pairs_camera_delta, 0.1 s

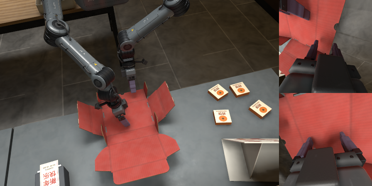R -74 116 1193, 31 55 77, 22 75 -62, 93. L -37 -25 1275, 13 90 42, -17 -40 90, 48. Base. Camera 1861, -8 -63 -78

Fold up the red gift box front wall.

R: position x=+0 y=+4 z=+9 rotation rx=+0.0 ry=+0.1 rz=+0.0 grip=+1 | L: position x=+1 y=+0 z=+1 rotation rx=+0.1 ry=+0.0 rz=+0.0
